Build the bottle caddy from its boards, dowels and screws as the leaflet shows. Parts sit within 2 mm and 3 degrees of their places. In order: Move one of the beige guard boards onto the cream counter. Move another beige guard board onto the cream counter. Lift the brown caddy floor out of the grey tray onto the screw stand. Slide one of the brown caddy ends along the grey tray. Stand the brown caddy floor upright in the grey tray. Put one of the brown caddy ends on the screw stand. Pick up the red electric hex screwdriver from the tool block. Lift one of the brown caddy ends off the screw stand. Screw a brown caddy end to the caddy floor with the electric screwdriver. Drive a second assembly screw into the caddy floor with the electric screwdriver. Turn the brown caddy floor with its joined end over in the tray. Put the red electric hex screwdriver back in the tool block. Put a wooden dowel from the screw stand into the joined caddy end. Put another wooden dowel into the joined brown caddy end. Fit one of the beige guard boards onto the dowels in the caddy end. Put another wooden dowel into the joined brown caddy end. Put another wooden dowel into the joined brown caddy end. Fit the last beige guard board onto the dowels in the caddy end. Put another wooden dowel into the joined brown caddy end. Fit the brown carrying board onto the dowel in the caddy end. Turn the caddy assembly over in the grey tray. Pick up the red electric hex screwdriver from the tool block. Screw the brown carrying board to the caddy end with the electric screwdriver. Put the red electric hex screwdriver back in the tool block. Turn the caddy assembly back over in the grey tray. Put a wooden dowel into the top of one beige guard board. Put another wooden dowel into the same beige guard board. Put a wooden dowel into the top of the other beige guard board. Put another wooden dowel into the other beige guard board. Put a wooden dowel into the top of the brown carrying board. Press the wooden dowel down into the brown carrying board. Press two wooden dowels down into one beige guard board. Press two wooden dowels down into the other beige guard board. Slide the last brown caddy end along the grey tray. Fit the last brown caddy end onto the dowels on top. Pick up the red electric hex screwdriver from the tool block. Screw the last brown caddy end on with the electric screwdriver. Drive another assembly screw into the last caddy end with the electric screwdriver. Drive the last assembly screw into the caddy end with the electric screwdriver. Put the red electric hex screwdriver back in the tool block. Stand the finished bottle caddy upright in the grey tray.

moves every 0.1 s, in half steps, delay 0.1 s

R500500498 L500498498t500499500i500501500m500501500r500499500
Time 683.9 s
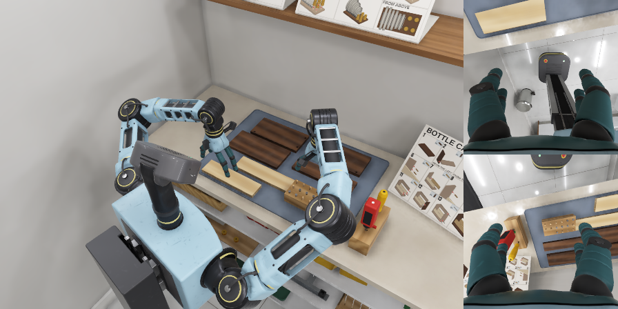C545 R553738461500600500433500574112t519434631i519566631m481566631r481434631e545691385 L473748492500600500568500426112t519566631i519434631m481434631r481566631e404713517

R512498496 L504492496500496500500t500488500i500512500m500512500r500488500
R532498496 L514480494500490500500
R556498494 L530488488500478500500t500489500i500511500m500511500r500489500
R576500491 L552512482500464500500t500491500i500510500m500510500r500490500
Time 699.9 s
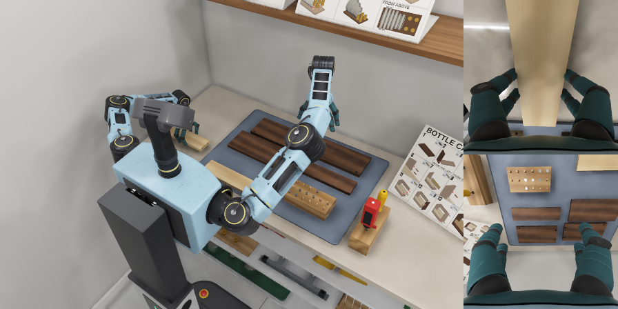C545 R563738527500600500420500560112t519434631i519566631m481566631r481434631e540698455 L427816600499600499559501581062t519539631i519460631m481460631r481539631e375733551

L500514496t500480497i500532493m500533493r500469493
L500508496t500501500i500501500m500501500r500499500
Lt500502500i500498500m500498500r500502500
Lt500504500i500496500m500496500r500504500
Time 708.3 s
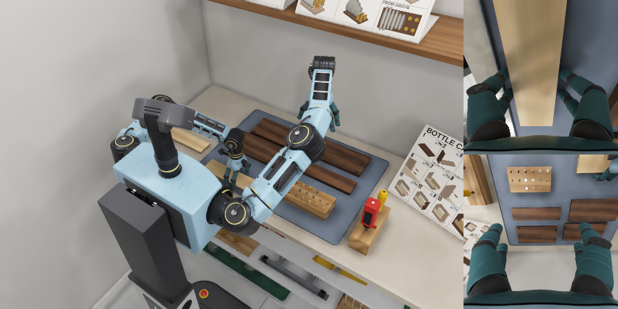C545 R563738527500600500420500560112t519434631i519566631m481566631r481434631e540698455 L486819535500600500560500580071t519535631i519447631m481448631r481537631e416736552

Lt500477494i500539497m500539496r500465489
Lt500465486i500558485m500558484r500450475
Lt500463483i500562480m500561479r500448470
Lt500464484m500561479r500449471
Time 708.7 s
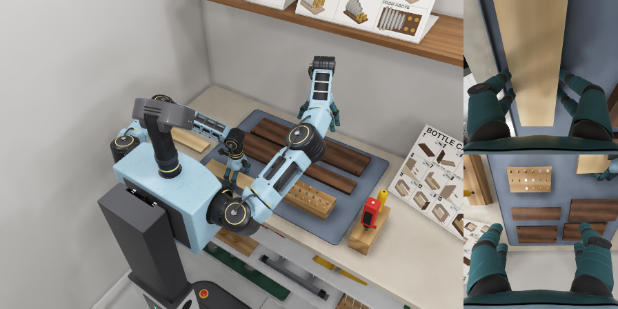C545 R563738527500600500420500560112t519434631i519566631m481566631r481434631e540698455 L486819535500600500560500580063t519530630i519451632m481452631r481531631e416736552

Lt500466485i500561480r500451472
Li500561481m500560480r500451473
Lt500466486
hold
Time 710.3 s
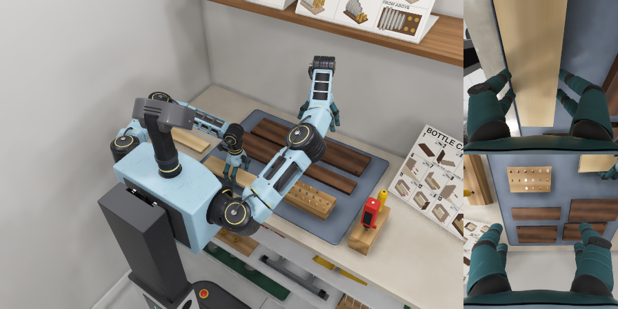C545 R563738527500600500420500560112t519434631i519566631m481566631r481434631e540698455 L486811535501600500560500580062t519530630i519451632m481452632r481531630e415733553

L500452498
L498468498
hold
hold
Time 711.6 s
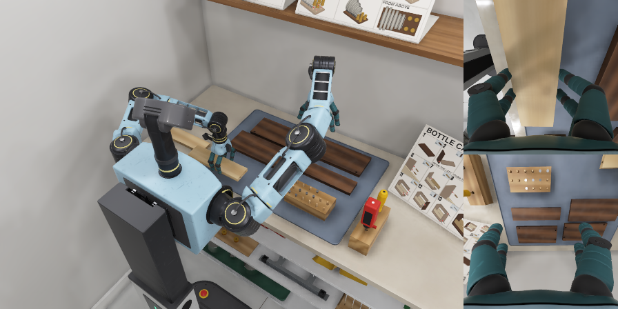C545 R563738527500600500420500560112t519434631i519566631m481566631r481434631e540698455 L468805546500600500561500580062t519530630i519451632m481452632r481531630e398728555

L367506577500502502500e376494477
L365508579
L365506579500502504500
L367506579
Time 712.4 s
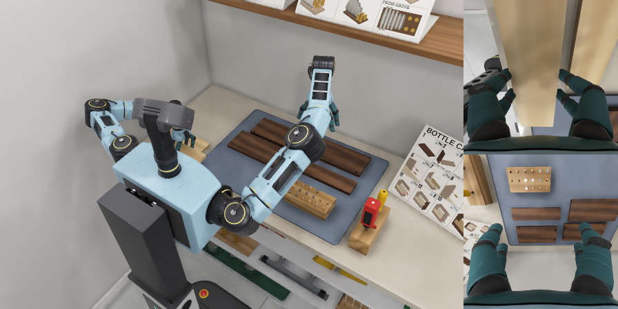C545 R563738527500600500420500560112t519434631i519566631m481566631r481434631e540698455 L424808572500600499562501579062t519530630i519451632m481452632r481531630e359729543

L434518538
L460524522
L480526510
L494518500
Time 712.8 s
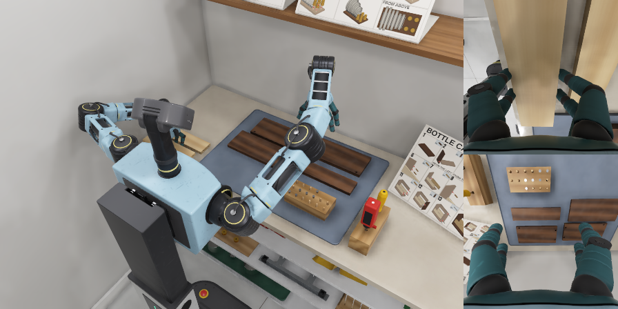C545 R563738527500600500420500560112t519434631i519566631m481566631r481434631e540698455 L413811579499600498562502579062t519530630i519451632m481452631r481531631e354730539

L500508498
hold
hold
L500498496500500502500
hold
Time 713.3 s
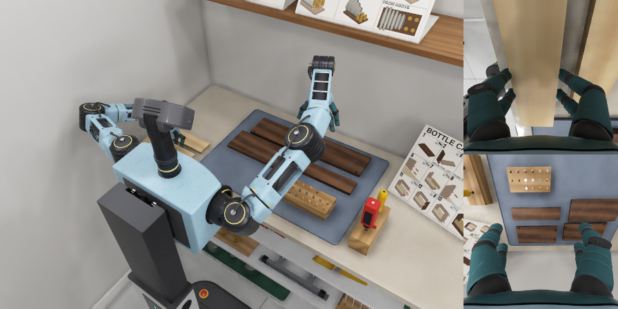C545 R563738527500600500420500560112t519434631i519566631m481566631r481434631e540698455 L413814579499600499562502579062t519530630i519451632m481452631r481531631e354730539

hold
L500506498
L500514498
L500522496
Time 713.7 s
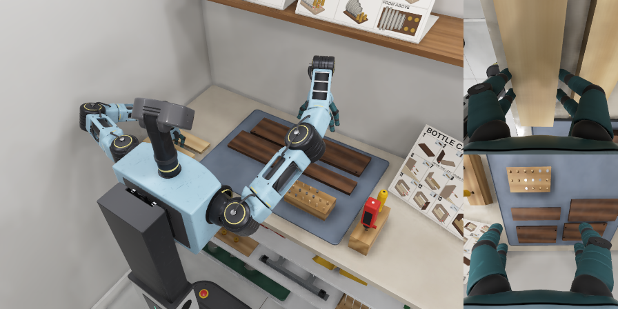C545 R563738527500600500420500560112t519434631i519566631m481566631r481434631e540698455 L413814579498600498562502579062t519530630i519451632m481452631r481531631e354730539

L500522496
L500522496
L500518496t500475492i500546491m500546491r500462485
L500512496t500491498i500516500m500516500r500486497
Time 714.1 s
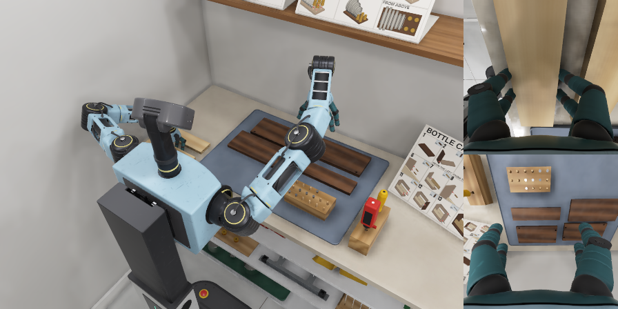C545 R563738527500600500420500560112t519434631i519566631m481566631r481434631e540698455 L413819579498600498562502579062t519530630i519451632m481452631r481531631e356731540

Lt500501500i500499500m500499500r500501500
Lt500503500i500497500m500497500r500503500
Lt500505500i500496500m500496500r500505500
Lt500518500i500490500m500491500r500518500
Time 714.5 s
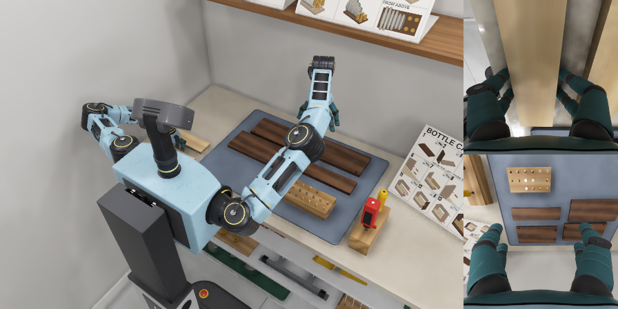C545 R563738527500600500420500560112t519434631i519566631m481566631r481434631e540698455 L412820578499600499562502579069t519533630i519448631m481448631r481532630e356731541

Lt500516501i500489500m500490500r500521500
Lt500511501i500495500m500495500r500522500
Li500503500m500503500r500517499
Li500504500m500504500r500506500
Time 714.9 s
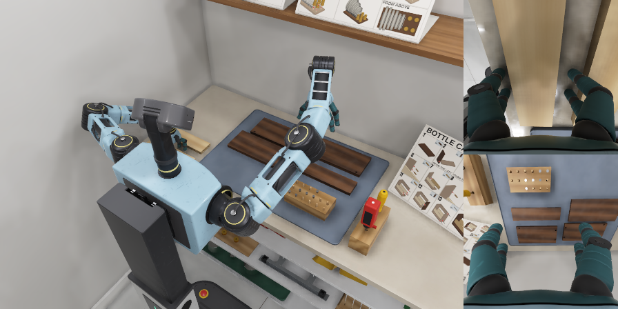C545 R563738527500600500420500560112t519434631i519566631m481566631r481434631e540698455 L413820578498600499562502579093t519548631i519439631m481440631r481551631e356731541

Li500511500m500511500r500496501
Lt500493500i500509502m500510502r500486502
Lt500477498i500533501m500532500r500463498
L500490498t500463493i500551493m500551492r500446488
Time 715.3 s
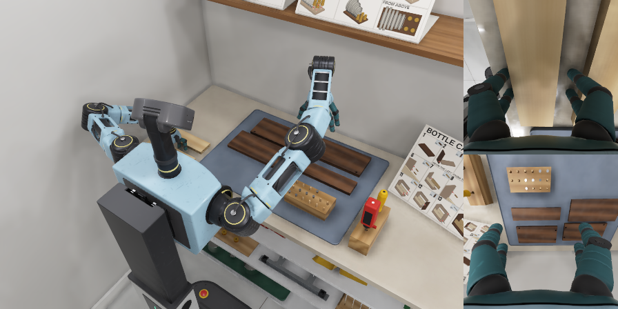C545 R563738527500600500420500560112t519434631i519566631m481566631r481434631e540698455 L413820579498600499562502579080t519545631i519449632m481450632r481550631e356731541

L500478496t500473494i500543493m500542492r500455490
L500460498t500484498i500527497m500526497r500474496
L500446496t500492500i500515500m500514500r500486499
L502440496t500499500i500503500m500502500r500498500
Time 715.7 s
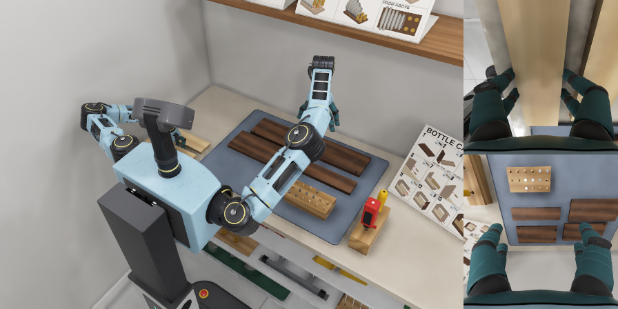C545 R563738527500600500420500560112t519434631i519566631m481566631r481434631e540698455 L413816579499600499562502579064t519537631i519457634m481458633r481539632e355731540

L502442496t500506501i500491499m500490499r500509500
L500460498t500509500i500487498m500486498r500512499
hold
L500496498t500506500i500502498m500500498r500503499
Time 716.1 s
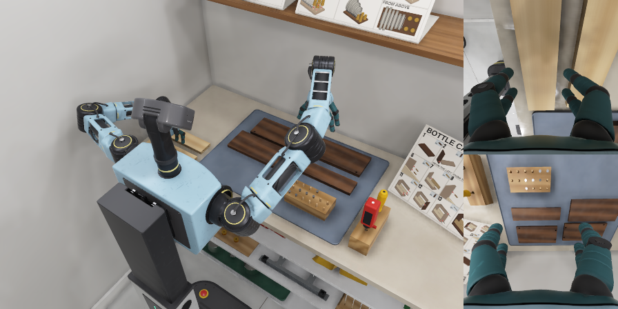C545 R563738527500600500420500560112t519434631i519566631m481566631r481434631e540698455 L413807578498600499562502579079t519544631i519448633m481449632r481547632e353729538

Lm500505499
Li500506499
L500498496
R498504496502494500500t500512500i500488500m500488500r500512500 L510496498500508498500t500489500i500509500m500510500r500488500
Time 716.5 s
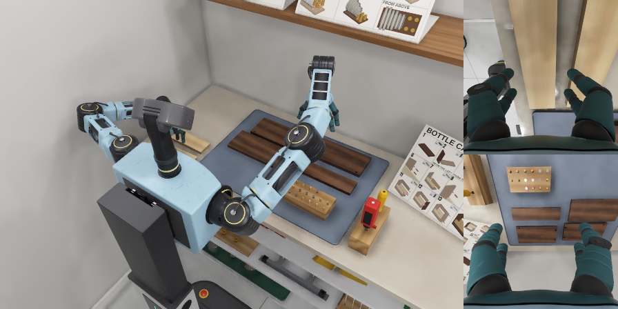C545 R563738527500600500420500560112t519434631i519566631m481566631r481434631e540698455 L413807579498600498562502579080t519548631i519452631m481451631r481548631e353729538

R492512500502482500500 L526494502502518496500i500512500m500512500r500488500
R488520506504468500500t500511500i500489500m500489500r500511500 L548492506502532492500t500489500i500512500m500512500r500488500e528492524
R484528510504456500500t500510499i500490499m500490499r500510499 L566490508502542490500t500496500i500510500m500505500r500495500
R480536514506446500500t500511500i500490500m500490500r500510500 L582488511502552488500t500496500i500505500m500505500r500495500
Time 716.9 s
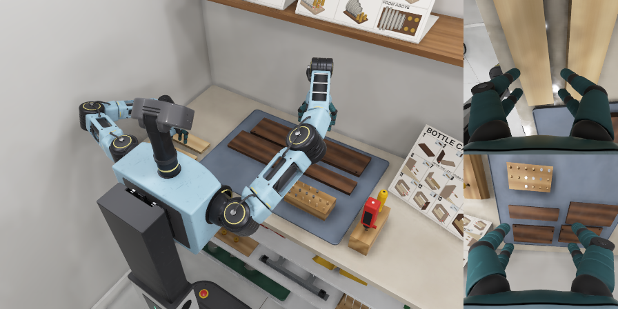C545 R562740528500600501414500550091t519447631i519554632m481554632r481446632e541698454 L418807579501600499571500571058t519536631i519462631m481462631r481537631e355729540

R478542516508438502500t500511500i500489500m500489500r500511500 L594486513502560486500t500496499i500505499m500505499r500495499
R476544518508432502500t500512500i500489500m500489500r500511500 L602484513502566484500t500488498i500517497m500519497r500482497
R474546518508428502500t500511500i500489500m500489500r500511500 L608484515502570482500t500496499i500507499m500506499r500494499e570496539
R472548518510426500500t500505500i500490500m500490500r500510500 L610484515504572480500t500502501i500497501m500498501r500503501e576494535
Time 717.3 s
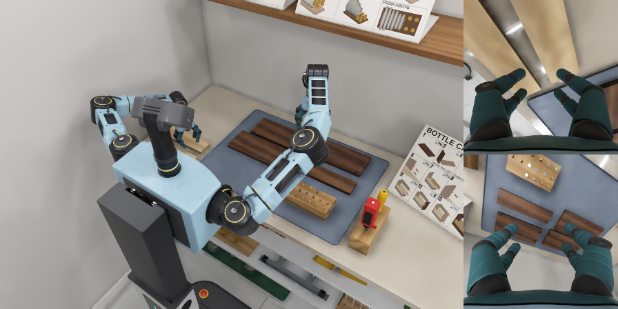C545 R558747531499600504401498515065t519461631i519542631m481542631r481458631e543701454 L434805582508600498591493541039t519529630i519473630m481473630r481527630e364728546

R472548518510426500500t500504500i500496500m500496500r500504500 L612482517506572480500i500492501
R472548518510426500500t500501500i500500499m500500499r500500499 L612482515508572480500
R472550518510426500500t500508499i500491499m500491499r500509499 L612482515512570480500t500501500
R472548520512426498500t500501500i500499500m500499500r500501500 L610484515514570478500m500499500
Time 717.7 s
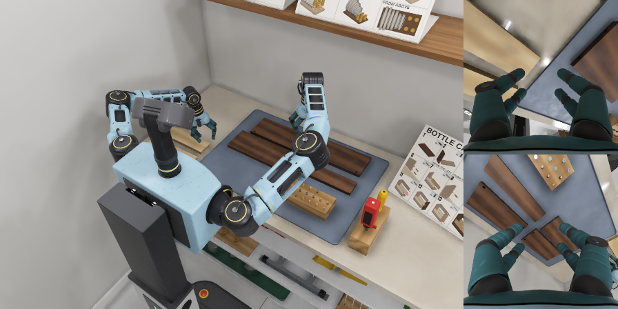C545 R553756535496600508404498471054t519466631i519536631m481536631r481464631e544705454 L453802585517598494598482499048t519533632i519468631m481468631r481532631e377728552

R472550520512428496500t500507499i500488499m500488499r500512499 L608484515514568478500
R472548518512428494500t500497500i500501500m500501500r500499500 L600484513514564480500
R470548518514428494500 L592486511514558482500
R470548518514426494500 L576492509512548484500
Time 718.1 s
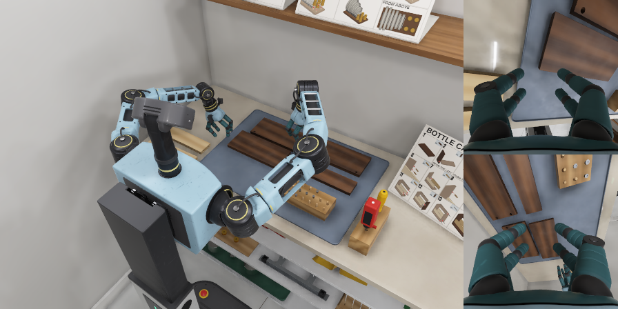C545 R548764540493599512425503433044t519470631i519529631m481529631r481471631e545710456 L472800589526596492588473460049t519533631i519467631m481467631r481533631e391729555

R472548520514426494500 L562504508510538486500
R472548520514428494500 L542514506506526490500
R472548520514428492500 L522524502504514494500
R472548520514428492500 L508522500502506498500
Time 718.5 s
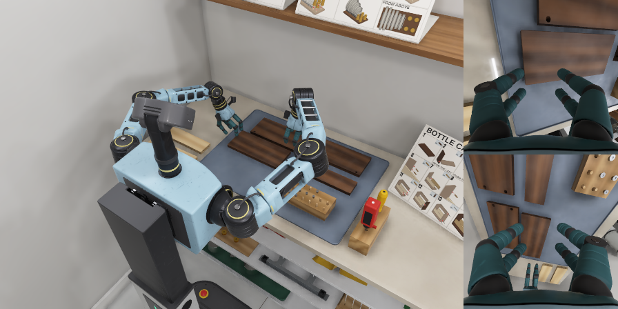C545 R544773544491598517461512409050t519467631i519532631m481532631r481468631e545715457 L482801590531595490574469441049t519533631i519467631m481467631r481533631e401732555

R470548520516428490500
R470548520516428490500
R472548520518428488500
R472548520518428486500
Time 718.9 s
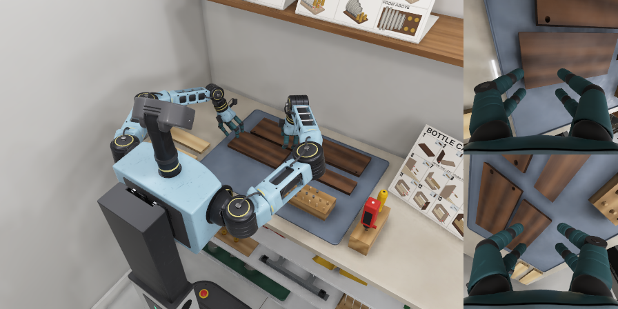C545 R538781548488597520504521402050t519467631i519533631m481533631r481467631e545721459 L483803590531594490573469439049t519533631i519467631m481467631r481533631e402734555

R472548520518428486500
R472546520518430486500
R474546518518432488500
R474544516516436488500
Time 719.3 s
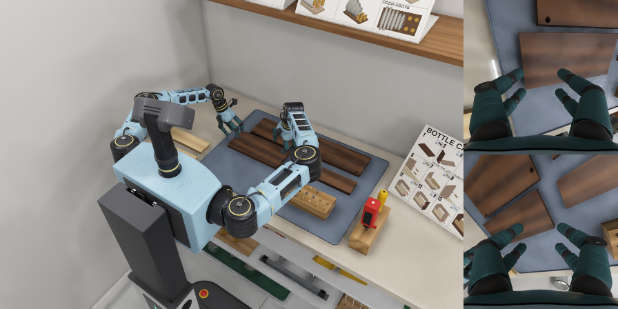C545 R534790552486596524545528415050t519467631i519533631m481533631r481467631e543726461 L483803590531594490573469439049t519533631i519467631m481467631r481533631e402734555

R476540516516442488500
R480538512514450490500
R484540510510460492500
R490538506508474496500
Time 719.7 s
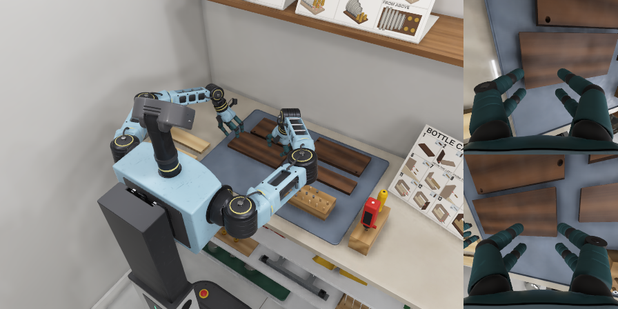C545 R530797555483595527572531438050t519467631i519533631m481533631r481467631e541731464 L483803590531594490573469439049t519533631i519467631m481467631r481533631e402734555

R494536502504486498500
R498526498
R498516496
hold
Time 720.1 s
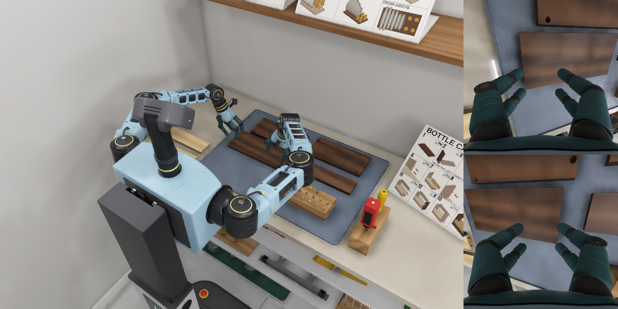C545 R529803556482594528578531446050t519467631i519533631m481533631r481467631e539735465 L483803590531594490573469439049t519533631i519467631m481467631r481533631e402734555

hold
R500498496
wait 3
R502498496 L500498496
L502498496
R502498494
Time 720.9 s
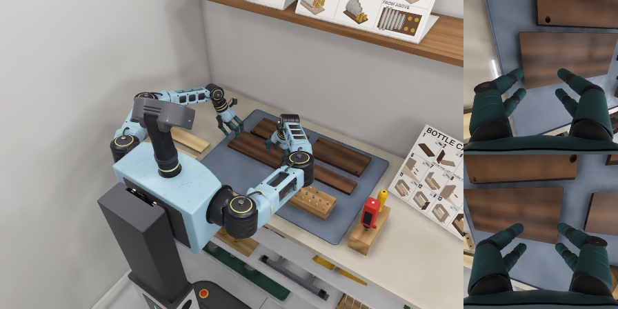C545 R529803556482594528578531446050t519467631i519533631m481533631r481467631e539736465 L483803590531594490573469439049t519533631i519467631m481467631r481533631e402734555

hold
hold
hold
R500518498 L498518498
